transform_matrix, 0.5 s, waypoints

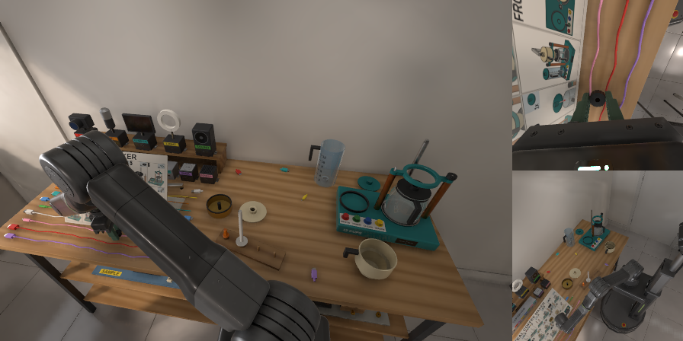R 361 590 41, 0 0 -100, -96 -27 0, 27. Base. Camera -85 18 780, 76 11 -64, 15 -99 0
matrix: 0.267 -0.964 0.001 0.361 -0.964 -0.267 0.002 0.590 -0.002 -0.001 -1.000 0.041; gripper: 0.027
base: 0.000 0.000 0.000

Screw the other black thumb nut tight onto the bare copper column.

matrix: 0.428 -0.904 0.001 0.408 -0.904 -0.428 0.001 0.419 -0.001 -0.002 -1.000 0.127; gripper: 0.000
